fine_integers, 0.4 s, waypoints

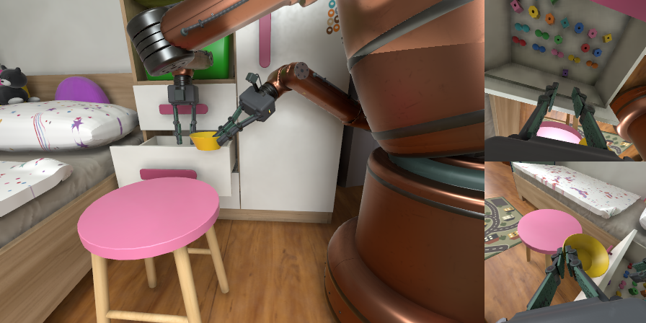R 471 340 503, 8 84 -54, 91 15 38, 5. L 699 340 455, -13 12 -98, -69 -73 0, 35. Camera -85 708 680, 73 -58 -35, -63 -78 -2
47084,34022,50312,-13683,-19824,-11572,533,69947,33991,45529,-28472,11311,2517,3500

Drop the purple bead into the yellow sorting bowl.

47082,34035,50298,-13679,-19822,-11582,0,69886,34634,34478,-29535,8060,2568,3500
